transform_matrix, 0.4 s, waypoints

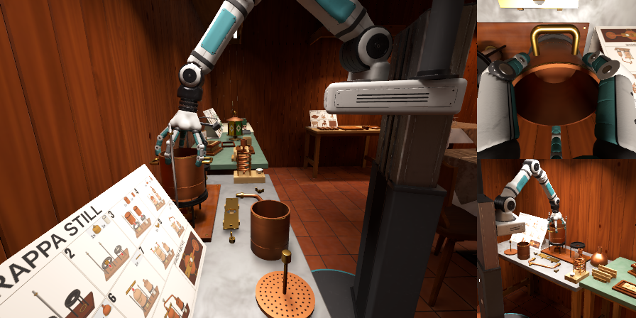R 602 253 248, 17 11 -98, 54 82 18, 137, tips 0 -77 148, 72 -24 147, 45 61 147, -46 62 147, -71 -24 147. Base. Camera 189 844 425, 33 -91 -26, -94 -34 -2
matrix: -0.823 0.542 0.168 0.602 0.562 0.820 0.107 0.253 -0.079 0.182 -0.980 0.248; gripper: 0.137; thumb: 0.000 -0.077 0.148; index: 0.072 -0.024 0.147; middle: 0.045 0.061 0.147; ring: -0.046 0.062 0.147; little: -0.071 -0.024 0.147
base: 0.000 0.000 0.000

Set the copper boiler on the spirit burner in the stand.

matrix: -0.823 0.542 0.167 0.601 0.562 0.821 0.105 0.253 -0.080 0.180 -0.980 0.234; gripper: 0.123; thumb: 0.000 -0.048 0.148; index: 0.023 -0.009 0.142; middle: 0.010 0.026 0.142; ring: -0.014 0.025 0.143; little: -0.025 -0.007 0.142
